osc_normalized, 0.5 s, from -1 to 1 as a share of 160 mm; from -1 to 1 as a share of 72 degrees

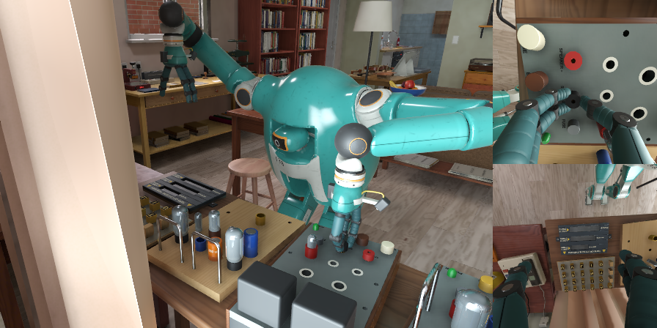R 363 -299 321, 0 0 -100, 0 100 0, 126, tips 0 -75 146, 12 74 147, -12 74 147. L 419 327 80, -1 1 -100, 100 9 -1, 10, tips 0 14 145, 12 -14 146, -12 -13 146. Base. Camera 1057 604 520, -70 -61 -36, -66 75 1

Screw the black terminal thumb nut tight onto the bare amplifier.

[0.000, 0.000, 0.000, 0.000, 0.000, 0.000, -1.00, 0.000, 0.000, 0.000, 0.000, 0.000, 0.000, 0.000, 0.000, 0.000, -0.006, -0.003, -0.002, 0.007, 0.003, -0.774, 1.00, 0.000, 0.000, 0.000, 0.000, 0.000, 0.000, 0.000, 0.000, 0.000, 0.000, 0.000, 0.000]
